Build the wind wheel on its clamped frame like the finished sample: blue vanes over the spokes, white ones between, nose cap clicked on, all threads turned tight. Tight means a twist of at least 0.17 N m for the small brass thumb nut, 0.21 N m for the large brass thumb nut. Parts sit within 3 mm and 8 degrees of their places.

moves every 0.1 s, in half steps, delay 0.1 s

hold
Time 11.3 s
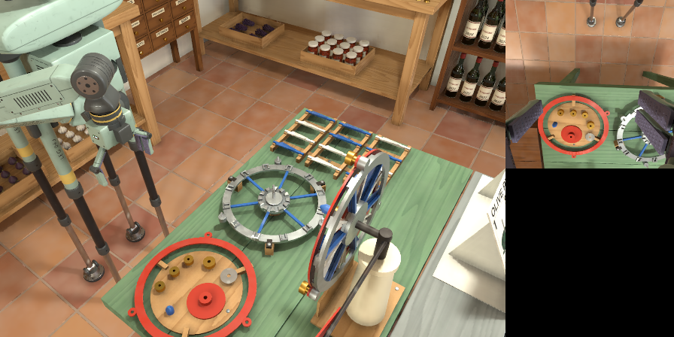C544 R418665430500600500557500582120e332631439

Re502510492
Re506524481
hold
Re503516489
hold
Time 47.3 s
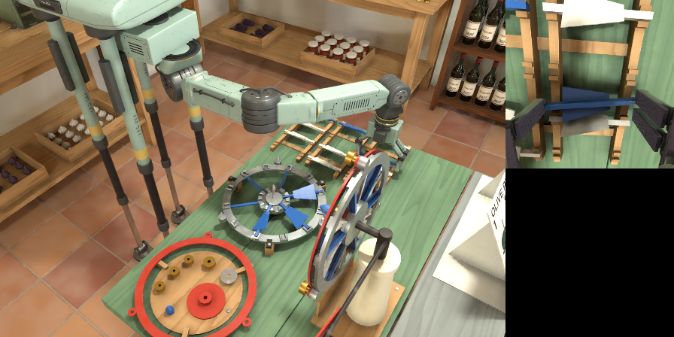C544 R586716485500600500583500445114e499650461

R518480522500512500500
R524494528500516500500
R524502528500516500500
R518504522500512500500
R510504510500506500500
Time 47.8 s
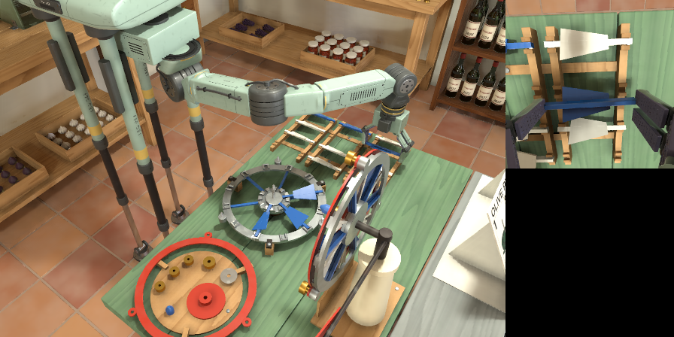C544 R592714491500600500576500435114e505649467

hold
hold
hold
R500506500
R501514502
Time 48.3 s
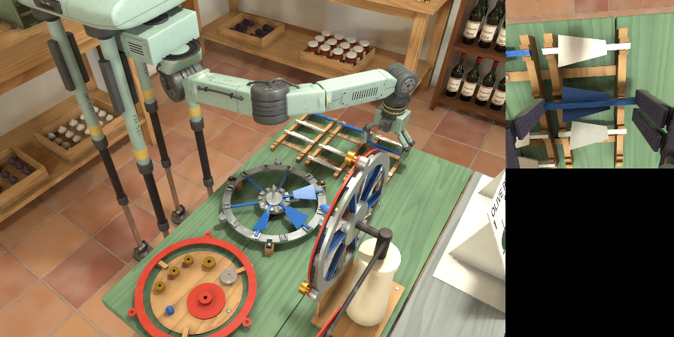C544 R592714492500600500575500434114e505649467

R499522503
R500522500
R499516498
R500510500
R500508500
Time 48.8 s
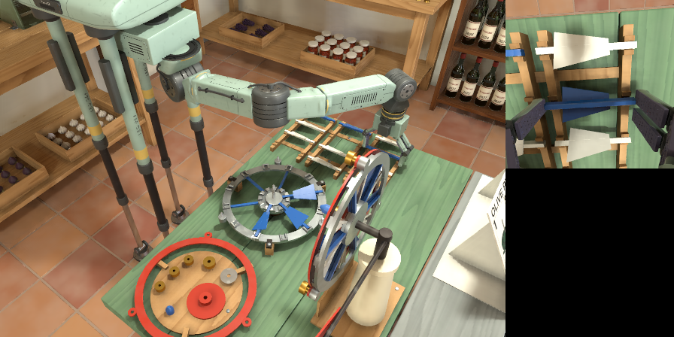C544 R592719492500600500575500434114e505651467

R500508500
R500508500
R500508500
hold
R500508500501500502510
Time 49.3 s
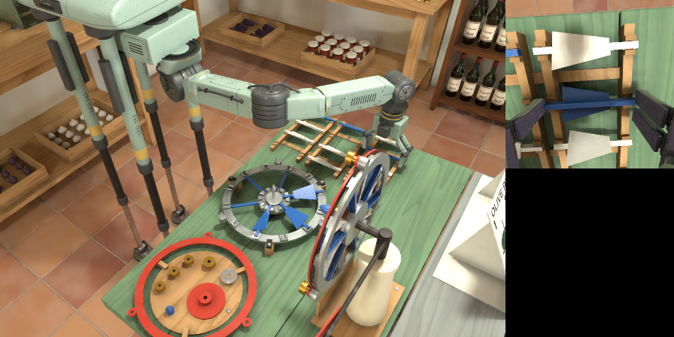C544 R592720492501600500575499434114e505652467

hold
hold
hold
hold
hold
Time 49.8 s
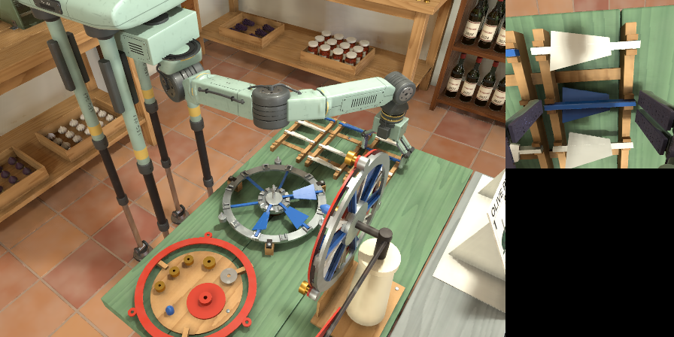C544 R592721492500600500575500434120e505652467

R500490500
R498478501
R498454501500496500500
R500440500500490500460
R499446498500472500460
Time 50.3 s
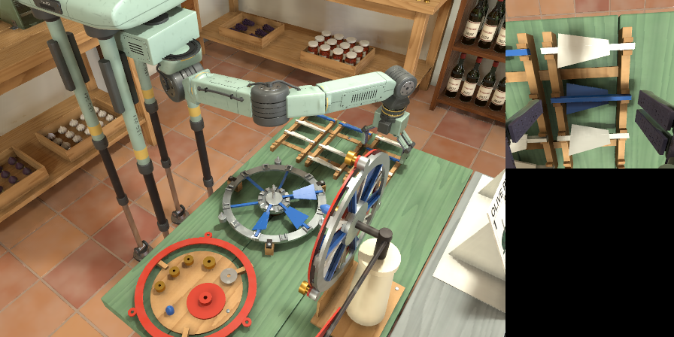C544 R592713492500600500577500437119e505649467

R495468498500454500460
R492486498500436500460
R491496496500426500460
R491500496500422500460
R491502496498418501460
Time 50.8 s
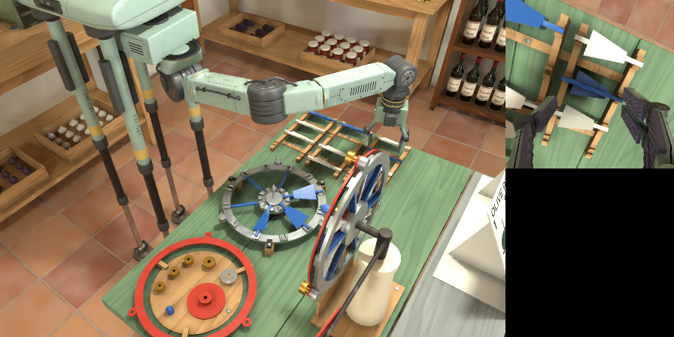C544 R590708491500600500599500487080e503648465

R490502498498420501460
R490502498500418500460
R492500498500420500460
R491498496500420500460
R492500498500426500460
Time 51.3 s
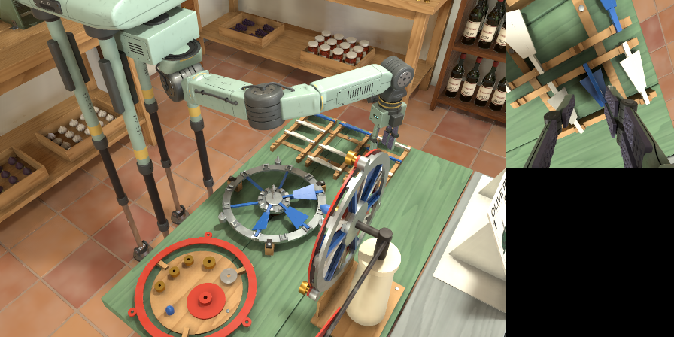C544 R588708491500600500583500555034e501650463

R492500498500438500466
R495500498500458500500
R497502499498478501500
R500512500
R500522500500496500500
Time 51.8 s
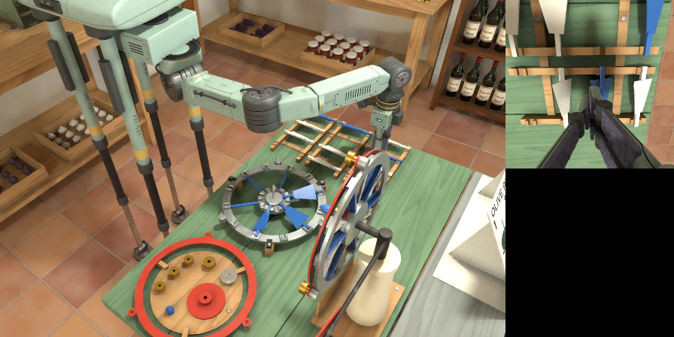C544 R587709490500600500561500579000e500651462

R500526500
R500524500500500500500
R500520500
R500518500
R500516500
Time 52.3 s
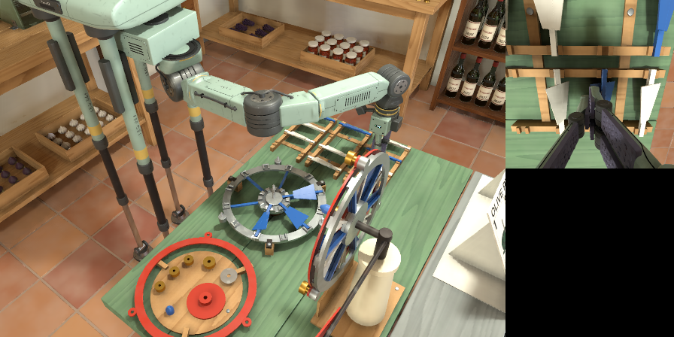C544 R587715490500600500560500580000e501654462

R500516500
R500514500
R500512500
R500510500
R500512500
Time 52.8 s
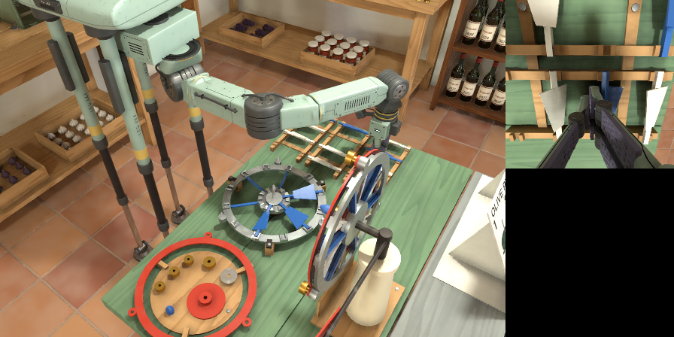C544 R587718490500600500560500580000e501655462

R500514500
R500510500
R500508500
R500506500
R499504498
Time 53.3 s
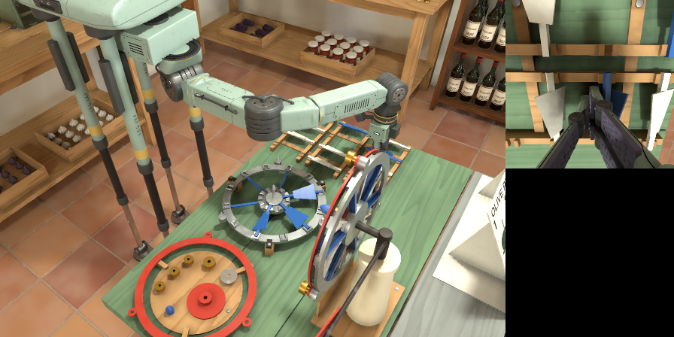C544 R587721490500600500560500580000e501657461

R499500498
R499490498
R500478500
R500464500
R500454500
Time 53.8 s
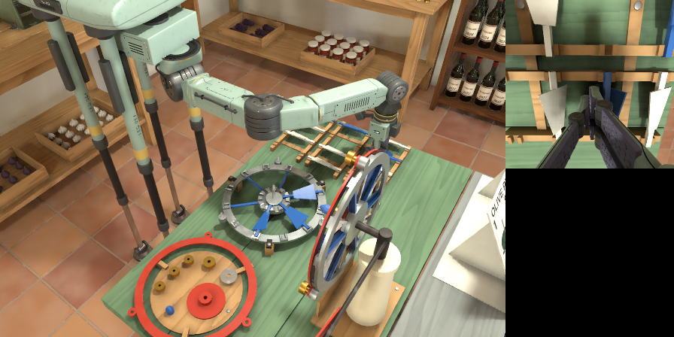C544 R586718490500600500560500580000e501656461

R506452506
R510460515
R520472528
R530482539
R531492540
